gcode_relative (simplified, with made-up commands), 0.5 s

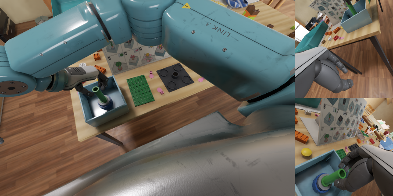R 422 53 133, 0 0 -100, 35 -94 0, 27, tips 13 25 125, 24 67 125, 6 66 125. L 381 419 82, 0 0 -100, -64 77 0, 10, tips 15 -29 124, 15 -64 126, 7 -43 74. Base. Camera 147 -26 490, 42 -19 -89, -41 -91 0

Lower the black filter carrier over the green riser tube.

T1 G91 G1 X0.9 Y-41.2 Z37.0 A0.2 B0.0 C11.3 S41.6
T1 M100 (thumb) 0.3 -1.3 0.1
T1 M100 (index) 0.0 2.8 0.5
T1 M100 (middle) 0.0 2.2 0.0
T2 G91 G1 X0.0 Y0.0 Z0.0 A0.0 B0.0 C0.0 S10.5
